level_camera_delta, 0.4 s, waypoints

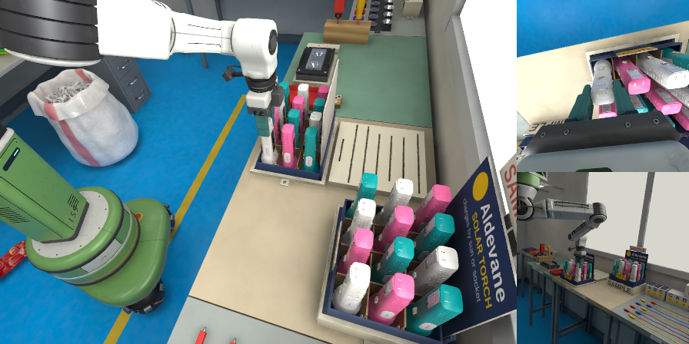R -32 490 546, 0 100 0, 31 0 95, 38. Base. Camera 630, -8 78 62, 99 11 0

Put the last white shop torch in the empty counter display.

R500514500500500500463 B500500500
